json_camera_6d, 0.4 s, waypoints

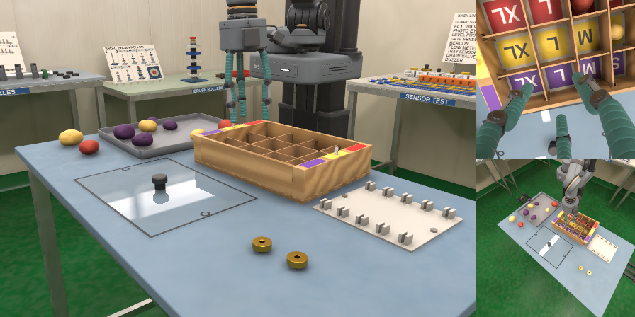R 21 -100 922, 6 96 28, 96 3 -29, 66. Base. Camera 336, 0 -95 -32
{"arm": {"position": [0.021, -0.100, 0.922], "rotation": [0.287, -0.283, 0.915, 0.956, 0.027, -0.291], "gripper": 0.066}, "base": [0.000, 0.000, 0.000]}

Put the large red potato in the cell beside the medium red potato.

{"arm": {"position": [-0.121, -0.112, 0.968], "rotation": [0.368, -0.285, 0.885, 0.929, 0.075, -0.362], "gripper": 0.066}, "base": [0.000, 0.000, 0.000]}
